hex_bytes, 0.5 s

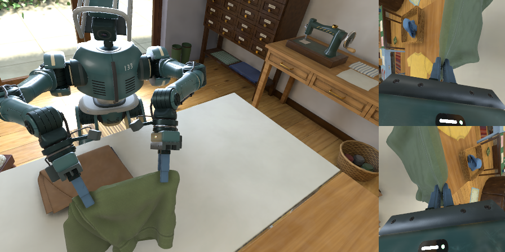R -174 567 372, 51 71 -48, 31 -68 -66, 8. L -3 565 456, 5 71 -70, -32 68 66, 8. Base. Camera 1639, 8 64 77, 99 -12 0

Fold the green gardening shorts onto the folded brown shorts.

6D687C8597A97D480CF1F8CF7698F2843814834F08800800800
